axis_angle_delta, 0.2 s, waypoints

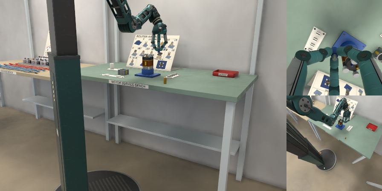R 506 190 1042, 0 1 -100, -54 84 0, 10, tips 0 -13 151, 12 7 152, -12 7 152. Base. Camera -300 -1185 1166, 43 86 -26, 89 -45 0

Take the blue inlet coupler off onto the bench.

position: 1.0 -6.3 -1.2; rotation: -0.26 -0.03 0.97 0.7; gripper: 0.0; thumb: 0.0 0.9 -0.5; index: -1.4 -0.8 -0.8; middle: 1.4 -0.9 -0.8
base: 0.0 0.0 0.0
